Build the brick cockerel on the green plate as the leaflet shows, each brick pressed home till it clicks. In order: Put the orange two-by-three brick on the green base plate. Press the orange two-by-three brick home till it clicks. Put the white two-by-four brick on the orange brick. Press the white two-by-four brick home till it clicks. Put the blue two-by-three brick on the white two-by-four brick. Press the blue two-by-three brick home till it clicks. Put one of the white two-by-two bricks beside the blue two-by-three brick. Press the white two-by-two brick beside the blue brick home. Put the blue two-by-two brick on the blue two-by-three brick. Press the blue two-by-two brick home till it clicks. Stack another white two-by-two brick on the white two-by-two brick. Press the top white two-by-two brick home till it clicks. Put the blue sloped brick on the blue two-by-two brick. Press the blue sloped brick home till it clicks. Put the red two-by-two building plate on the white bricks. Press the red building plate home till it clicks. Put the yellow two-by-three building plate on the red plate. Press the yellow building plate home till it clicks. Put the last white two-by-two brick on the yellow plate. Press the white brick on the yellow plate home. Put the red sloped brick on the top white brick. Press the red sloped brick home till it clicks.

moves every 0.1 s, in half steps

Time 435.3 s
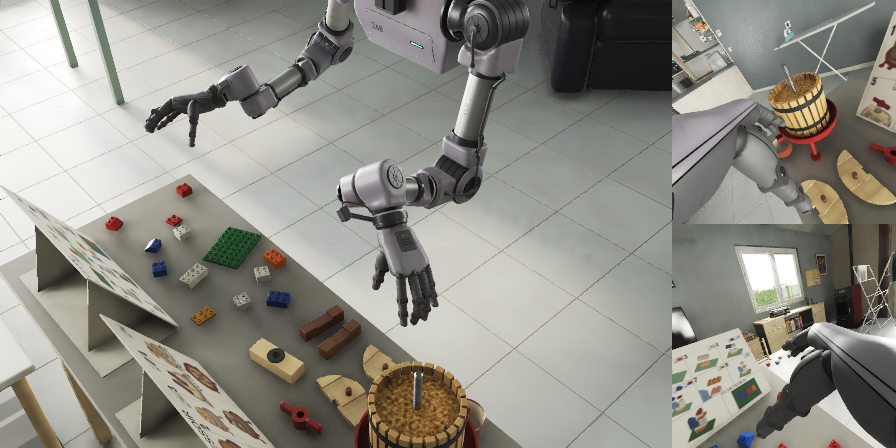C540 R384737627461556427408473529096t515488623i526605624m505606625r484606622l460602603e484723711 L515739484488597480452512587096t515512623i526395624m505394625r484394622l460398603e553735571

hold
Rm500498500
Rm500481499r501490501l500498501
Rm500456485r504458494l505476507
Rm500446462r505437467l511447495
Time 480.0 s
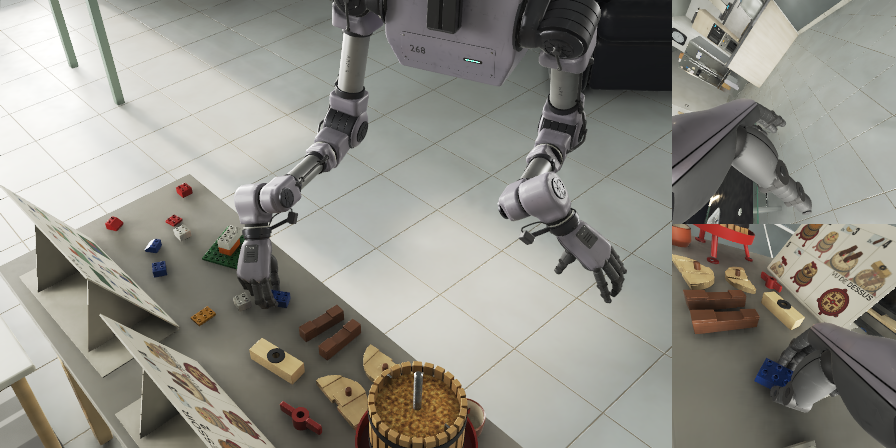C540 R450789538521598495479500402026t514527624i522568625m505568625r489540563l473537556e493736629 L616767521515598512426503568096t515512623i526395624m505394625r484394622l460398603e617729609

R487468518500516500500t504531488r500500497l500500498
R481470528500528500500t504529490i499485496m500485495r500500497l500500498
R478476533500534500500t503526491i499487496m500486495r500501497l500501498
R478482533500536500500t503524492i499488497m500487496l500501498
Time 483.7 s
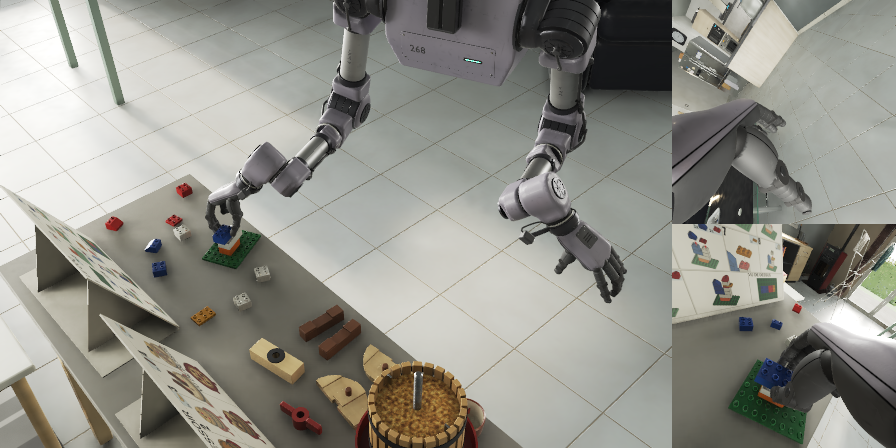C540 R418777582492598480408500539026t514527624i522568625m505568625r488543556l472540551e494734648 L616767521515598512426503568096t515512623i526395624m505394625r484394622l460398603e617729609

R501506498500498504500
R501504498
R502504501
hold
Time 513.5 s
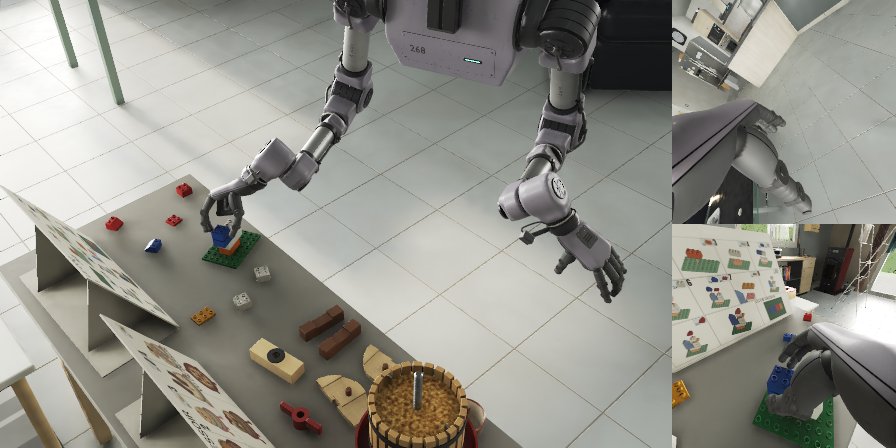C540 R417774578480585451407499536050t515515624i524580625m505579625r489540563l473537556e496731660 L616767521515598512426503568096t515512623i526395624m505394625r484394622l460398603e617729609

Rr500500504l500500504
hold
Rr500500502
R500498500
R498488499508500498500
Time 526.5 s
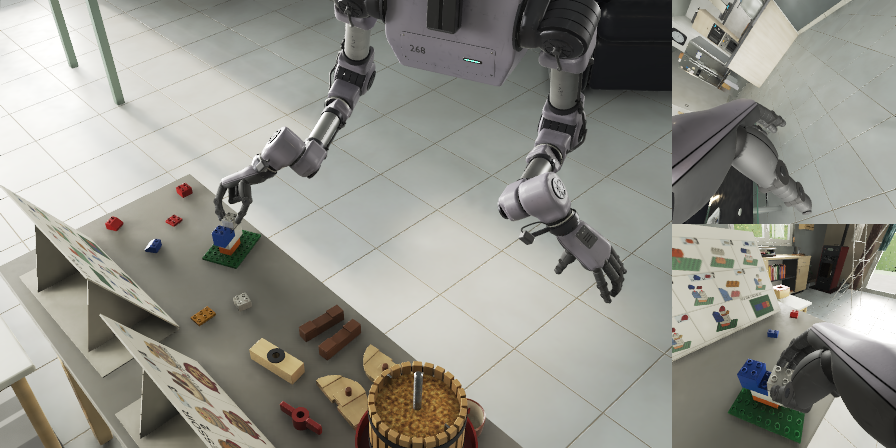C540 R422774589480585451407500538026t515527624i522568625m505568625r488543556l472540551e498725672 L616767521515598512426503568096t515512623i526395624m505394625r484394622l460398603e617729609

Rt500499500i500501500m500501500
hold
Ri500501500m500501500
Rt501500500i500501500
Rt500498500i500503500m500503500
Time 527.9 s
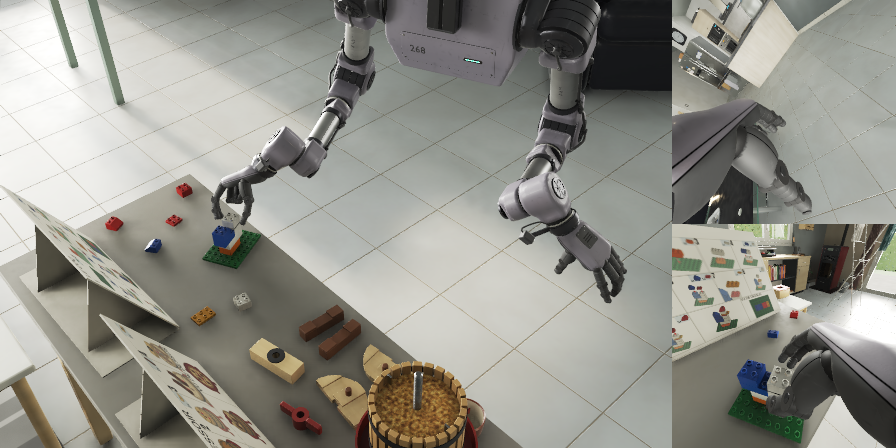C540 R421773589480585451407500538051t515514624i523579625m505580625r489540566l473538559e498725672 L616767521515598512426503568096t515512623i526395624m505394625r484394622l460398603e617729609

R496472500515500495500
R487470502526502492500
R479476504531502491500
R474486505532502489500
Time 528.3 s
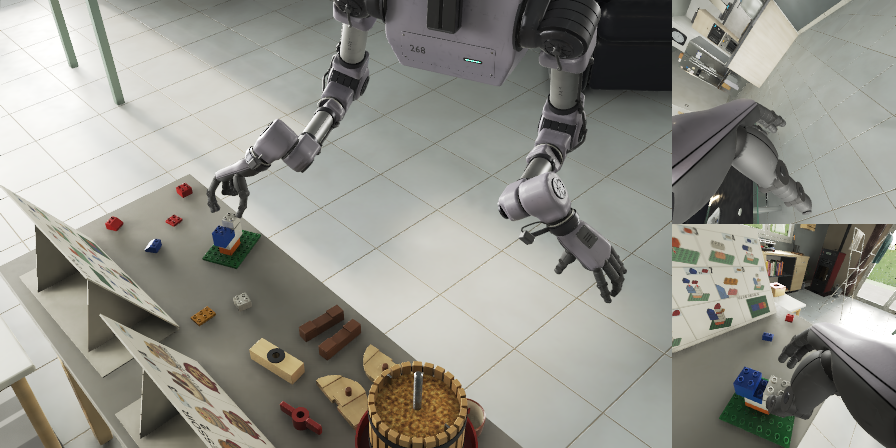C540 R419768590484592465408498538051t515514624i523579625m505580625r489540566l473538559e493727668 L616767521515598512426503568096t515512623i526395624m505394625r484394622l460398603e617729609

R473496507532502489500
R477504507526502492500
R481508505518502494500
R489512503509500496500
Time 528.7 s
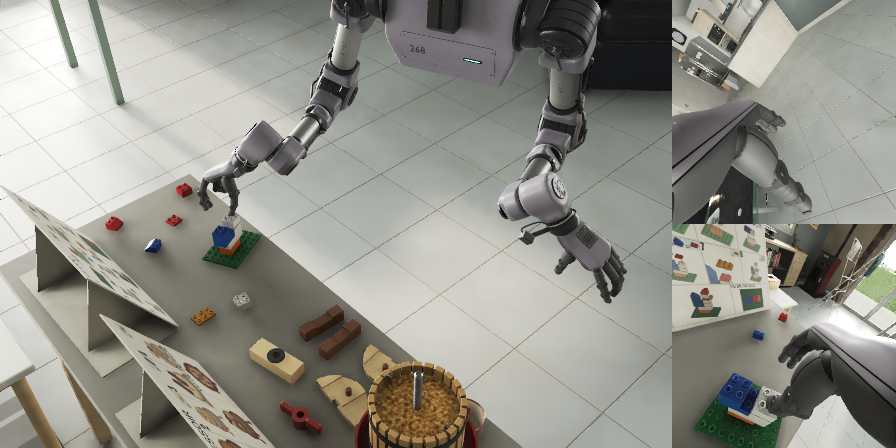C540 R414768592489598483408497539051t515514624i523579625m505580625r489540566l473538559e486729661 L616767521515598512426503568096t515512623i526395624m505394625r484394622l460398603e617729609

R496514500
R501518498502502501500
R504518498
R504524498503502502500
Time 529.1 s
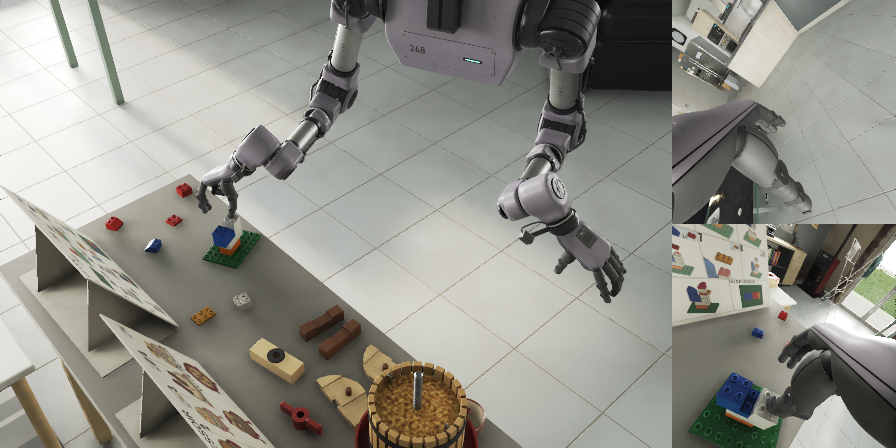C540 R414771592490598484408496539050t514515624i523579625m505580625r489540566l473538559e487730659 L616767521515598512426503568096t515512623i526395624m505394625r484394622l460398603e617729609

R504528498502502504500t501499501
R505532499t502500501
R506534501
Rt504500502
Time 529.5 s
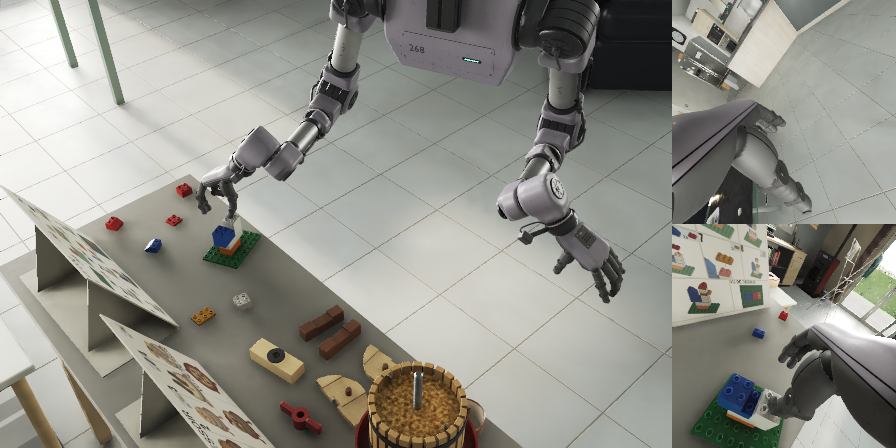C540 R414771592490598484408497539050t512514623i523579625m505580625r489540566l473538559e487730658 L615768521515598512426503568096t515512623i526395624m505394625r484394622l460398603e617728609

R506534501t505500502
hold
Rt506499502
hold
R506534501503504507500t507499502
hold
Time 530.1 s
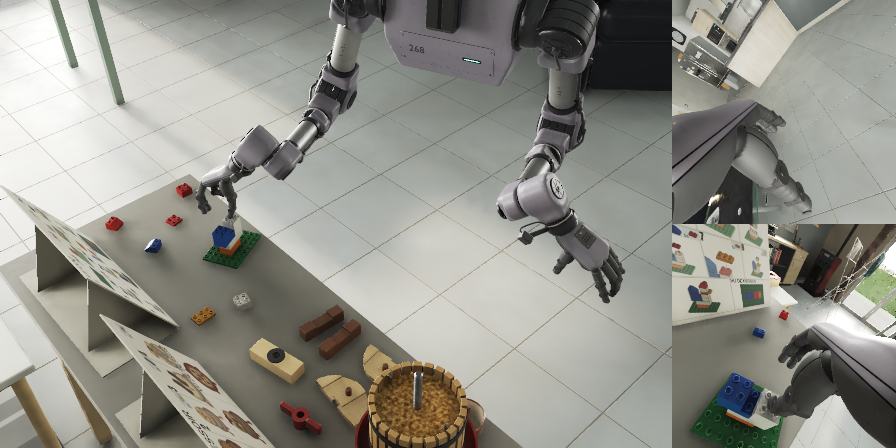C540 R414771592490598485408497539050t513515624i523579625m505580625r489540566l473538559e487730658 L615768521515598512426503568096t515512623i526395624m505394625r484394622l460398603e617729609

Rt507499501
Rt505500501i500498500m500498500
R506524501501502505500t503503500
R505510503501502503500t502508499i500496499m500496499r500500498l500500498
R504494505500500504500t501500500i500499500m500499500r500500501l500499500
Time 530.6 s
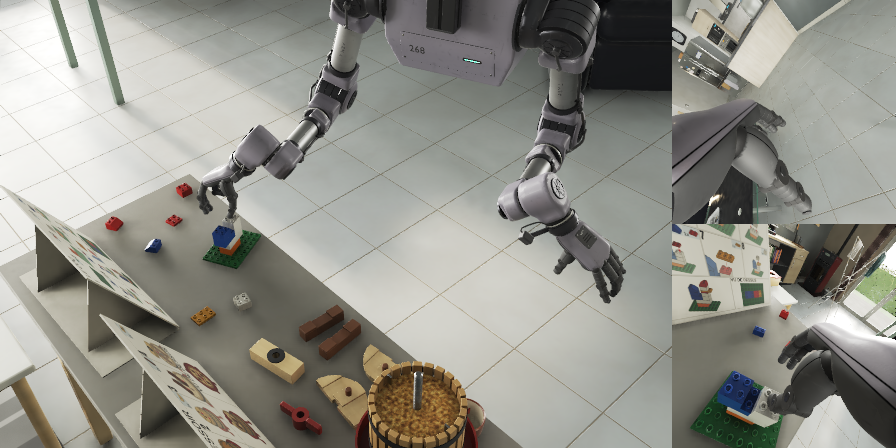C540 R414771592492598485408498539045t515517624i523577625m505577625r489540565l473538559e486730659 L616767521515598512426503568096t515512623i526395624m505394625r484394622l460398603e617729609

R500478504500500504500t501498500i500501500m500501500r500500501l500500501
R491470504501498503500l500500501
R481474500502494501500m500501500
R472490497502482501500
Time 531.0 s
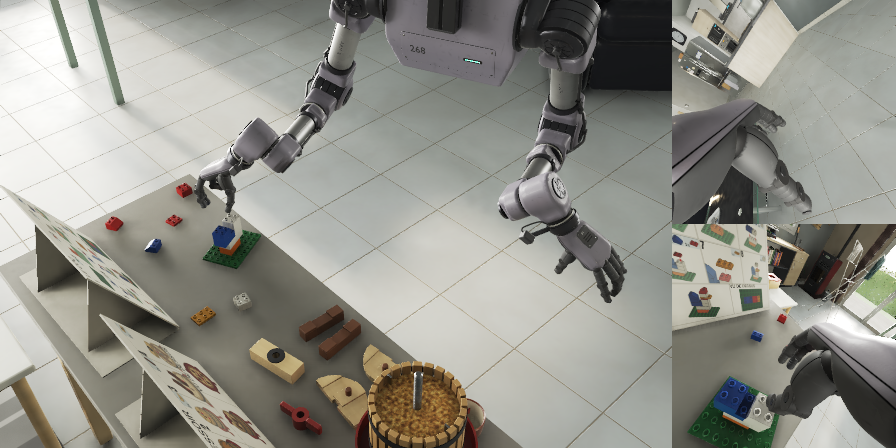C540 R413766593491598485407497537047t516516624i523578625m505578625r489540566l473538560e483728661 L616767521515598512426503568096t515512623i526395624m505394625r484394622l460398603e617729609

R461504495503470499500
R457512497503464499500t499500500
R457510497503462499500
R463512496503462499500
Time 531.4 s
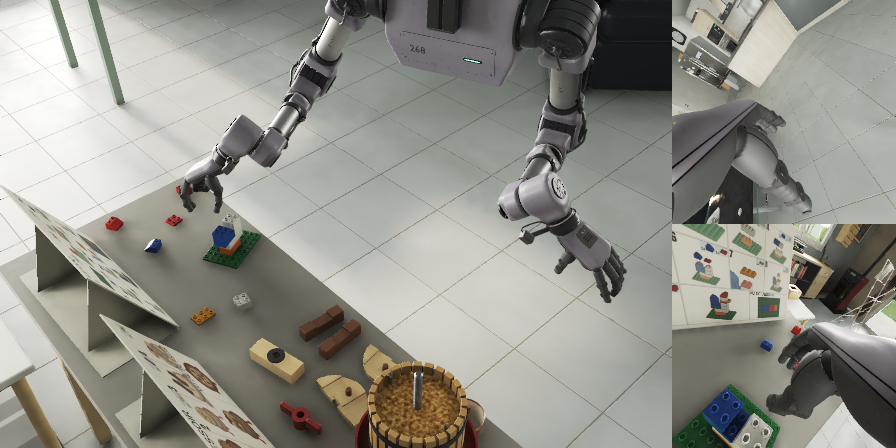C540 R404767592495599485401497514048t515515624i523578625m505578625r489540566l473538560e472721668 L616767521515598512426503568096t515512623i526395624m505394625r484394622l460398603e617729609

R465512495503460499500
R467512496503460499500
R466512498504460500500
R467510496504462500500
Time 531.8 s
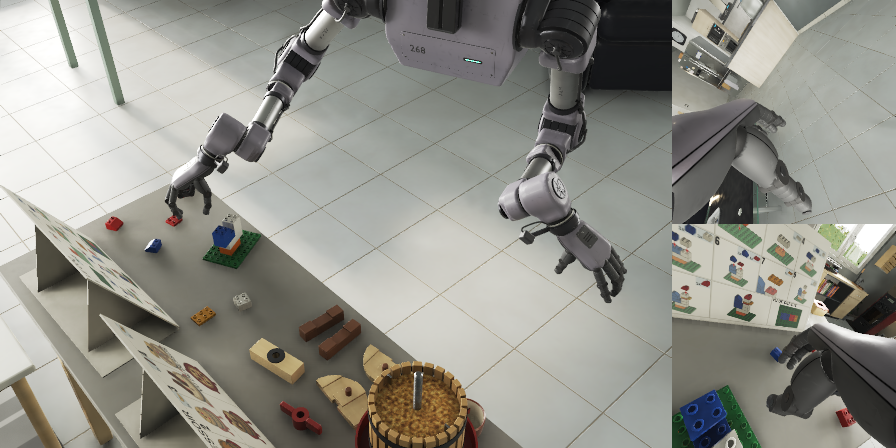C540 R397770591500599487401498484048t515515624i523578625m505578625r489540566l473538560e463713673 L616767521515598512426503568096t515512623i526395624m505394625r484394622l460398603e617729609

R470510496504464500500
R470510496504462500500
R469512497504460500500
R469512497502462501500
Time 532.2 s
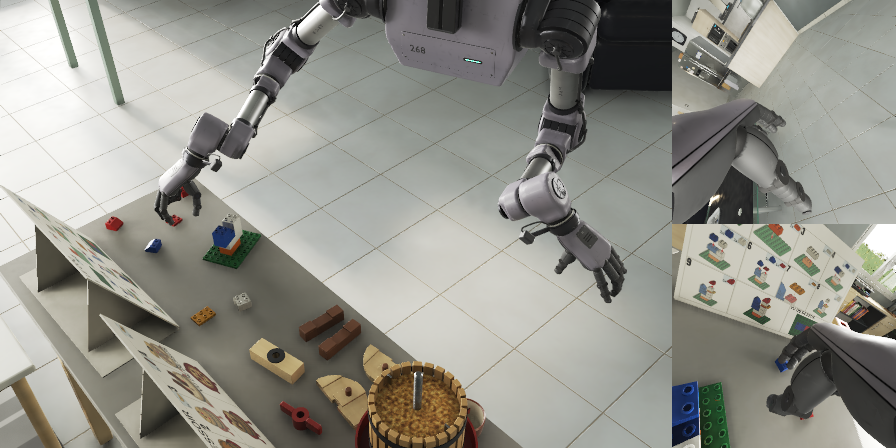C540 R392772590502600491408499461048t515515624i523578625m505578625r489540566l473538560e456708673 L616767521515598512426503568096t515512623i526395624m505394625r484394622l460398603e617729609

R470510496502462501500
R470510496503462502500
R470512496505462503500
R470512496505462503500
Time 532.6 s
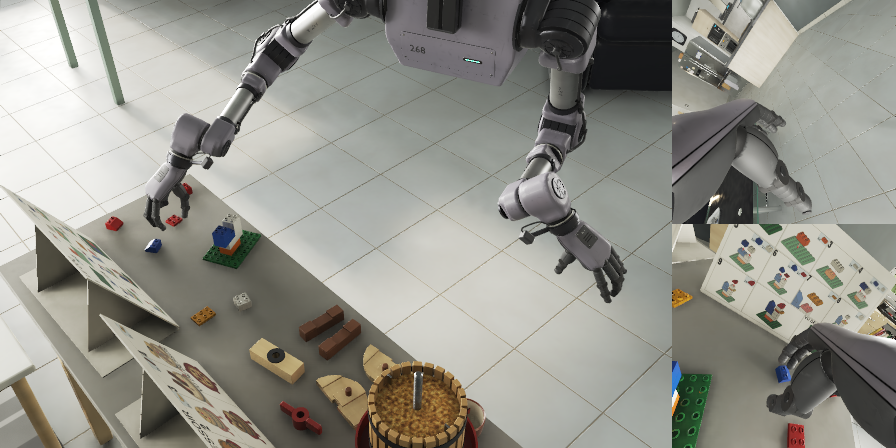C540 R385775590504600495425499434048t515515624i523578625m505578625r489540566l473538560e451706670 L616767521515598512426503568096t515512623i526395624m505394625r484394622l460398603e617729609

R468512495502460504500
R467512496502460504500
R466514498503460502500
R464514497503462502500
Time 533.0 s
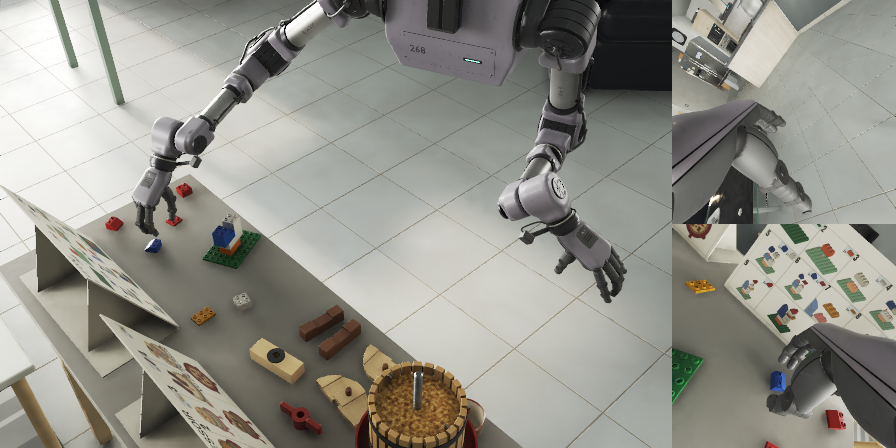C540 R377778589503600498447500415048t515515624i523578625m505578625r489540566l473538560e446705663 L616767521515598512426503568096t515512623i526395624m505394625r484394622l460398603e617729609

R464514494502462504500
R467512496502466504500
R470512496502470504500
R476510497502478504500
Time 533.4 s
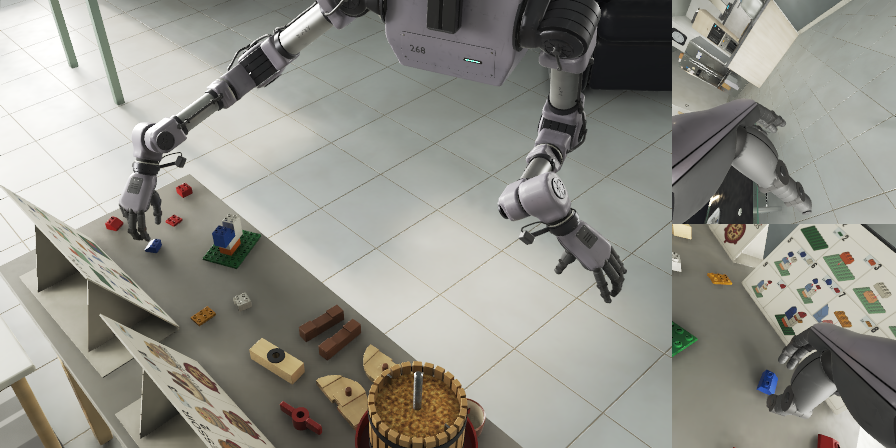C540 R370780588501600499469500405048t515515624i523578625m505578625r489540566l473538560e441706651 L616767521515598512426503568096t515512623i526395624m505394625r484394622l460398603e617729609

R482506499501486503500
R491504499502492501500
R496502500
R498502499
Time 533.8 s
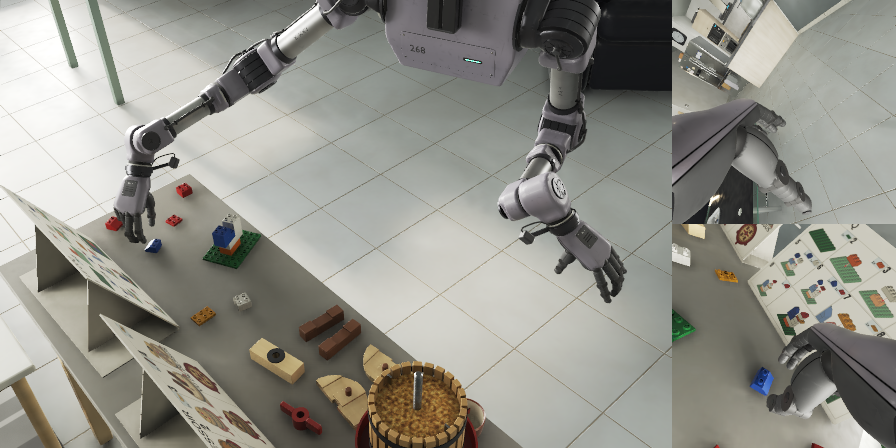C540 R368781588500600500476500403048t515515624i523578625m505578625r489540566l473538560e440706645 L616767521515598512426503568096t515512623i526395624m505394625r484394622l460398603e617729609

hold
R499500502
hold
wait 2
R507514497500498500500
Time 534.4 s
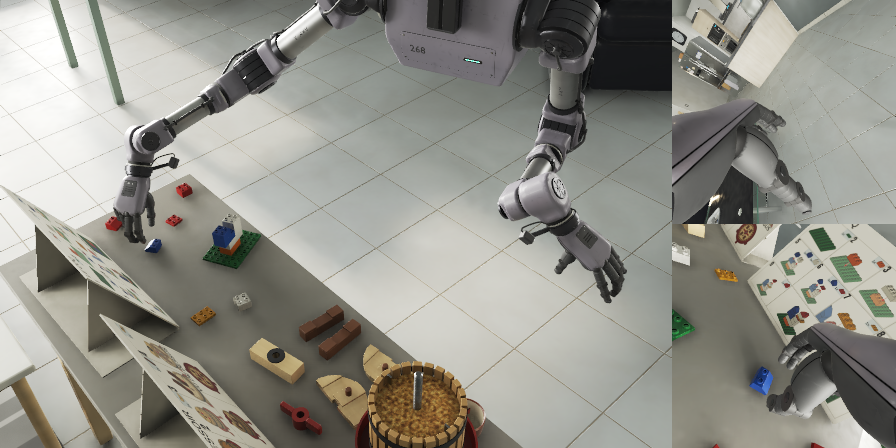C540 R368781588500600500476500403048t515515624i523578625m505578625r489540566l473538560e440706645 L616767521515598512426503568096t515512623i526395624m505394625r484394622l460398603e617729609

R510528495
R514540492
R513540494
R508534498
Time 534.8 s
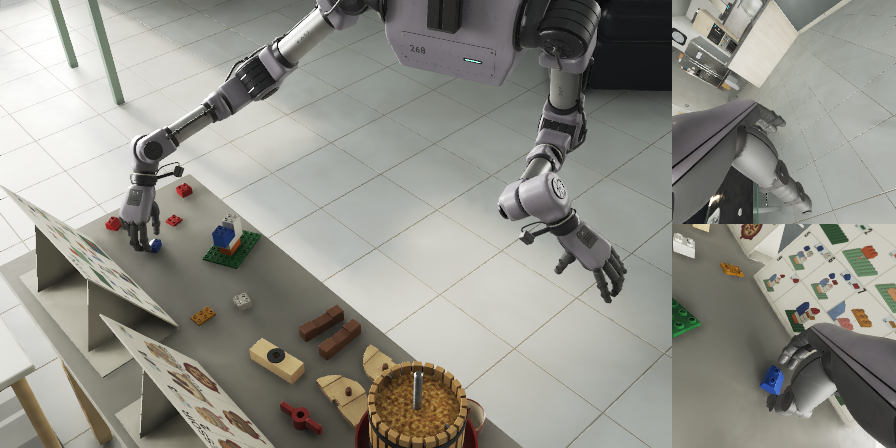C540 R370788587500600500477500403048t515515624i523578625m505578625r489540566l473538560e441709641 L616767521515598512426503568096t515512623i526395624m505394625r484394622l460398603e617729609

R503522499
R498512499
hold
hold
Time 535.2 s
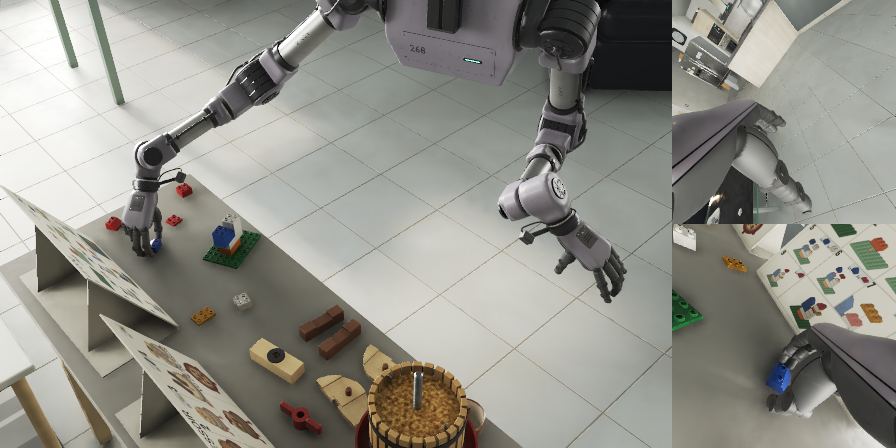C540 R370791587500600500477500403048t515515624i523578625m505578625r489540566l473538560e442710638 L616767521515598512426503568096t515512623i526395624m505394625r484394622l460398603e617729609

Rt500502500i500499500m500498500
Rt500505500i500495500m500495500
Rt500508500i499492500m500492500
Rt500510500i499490500m500490500
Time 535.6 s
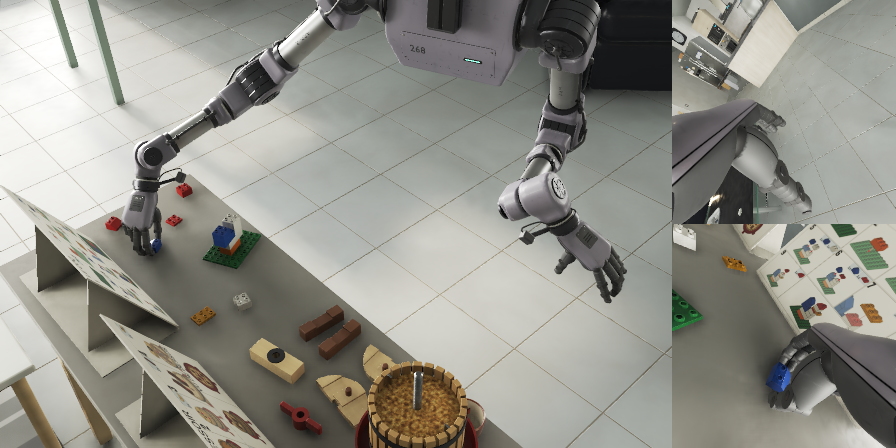C540 R370791587500600500477500403035t515521624i523572625m505572625r489540566l473538560e442710638 L616767521515598512426503568096t515512623i526395624m505394625r484394622l460398603e617729609

Rt501502500i500499500m500499500
Rt501514497i499493499m500493498r500500498l500500498
Rt503528491i499487496m500487495r500500497
Rt504536485i498481494m500481492r500500497l500500497
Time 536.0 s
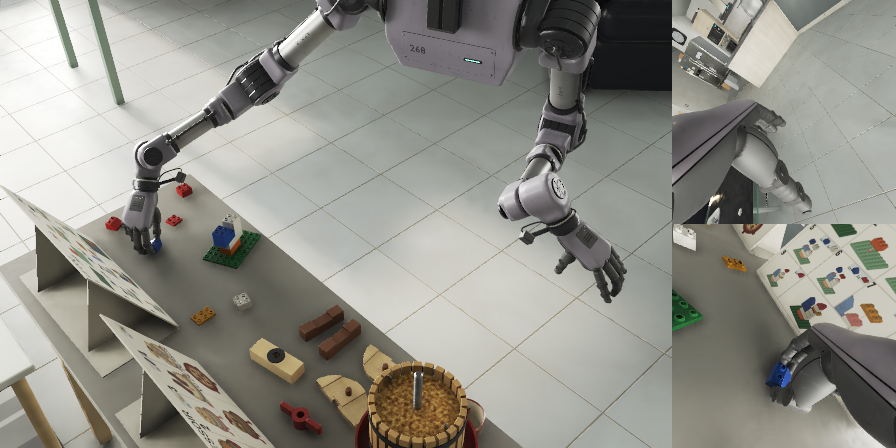C540 R370791587500600500477500403026t515527624i522568625m505568625r489540564l473538558e442710638 L616767521515598512426503568096t515512623i526395624m505394625r484394622l460398603e617729609

R500496500r500500497
R500484500t504535485i498480494m500481492r500500497l500500498
R502470501500504500500t504534486i498481494m500482493r500500497l500500498
R504458500500516500500t504532487r500500497l500500498
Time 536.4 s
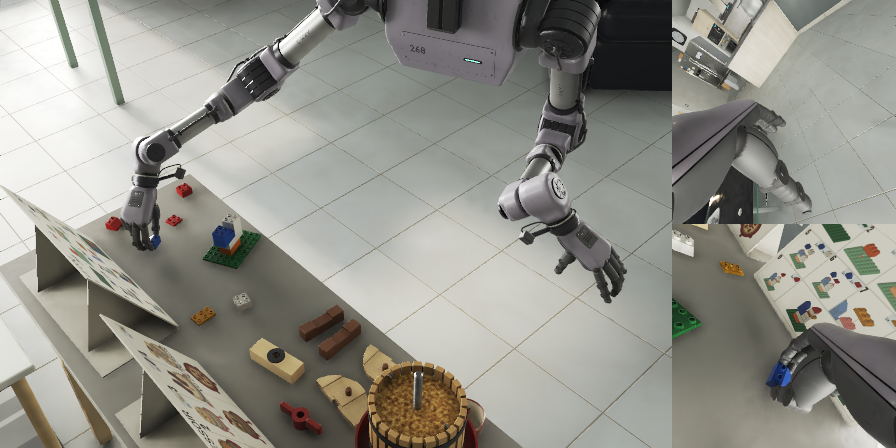C540 R370787587500600500474500403025t515527624i522568625m505568625r489540560l473538555e442709642 L616767521515598512426503568096t515512623i526395624m505394625r484394622l460398603e617729609

R510454499500528500500t504529489i499484495m500484494r500501497l500501498
R519456495500534500500t503526491i499486496m500486495r500501497l500501498
R525462494498536499500t503524492i499487496m500487495l500501498
R529466494498536499500t503522493i499488497m500488496r500501498l500501498
